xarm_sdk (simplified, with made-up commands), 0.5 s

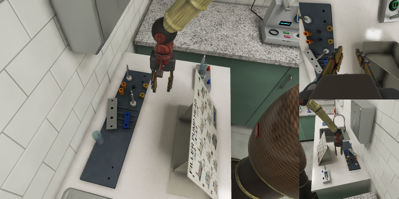R 617 -47 136, -1 -2 -100, -98 -18 1, 47. Base. Camera 480 479 779, 21 -56 -81, -94 -33 -1
arm.set_servo_cartesian([617.5, -46.8, 136.0, 179.5, -0.8, -79.7])
arm.set_gripper_position(301)
base.move(0.0, 0.0, 0.0)

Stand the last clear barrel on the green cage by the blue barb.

arm.set_servo_cartesian([679.8, 71.7, 130.3, 179.9, -0.4, -79.8])
